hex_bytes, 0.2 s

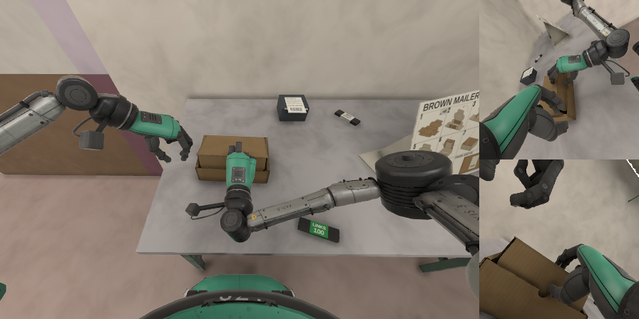R -11 429 344, 3 64 77, 4 -77 64, 38, tips 15 20 124, 23 73 126, 6 73 125, -10 40 63, -21 40 57. L -168 357 296, 0 100 0, -94 0 -35, 23, tips 15 -28 124, 24 -66 126, 6 -66 125, -10 -40 66, -21 -39 59. Base. Head 0 46. Camera 1320, 0 78 63, 100 0 0

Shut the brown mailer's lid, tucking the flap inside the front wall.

7F67FA8037EC7F4817C508008008008017FE7F480080080080180D7E78008008008068077FF800800800C0F800800800800800800800800800800800800800800800800800800800800
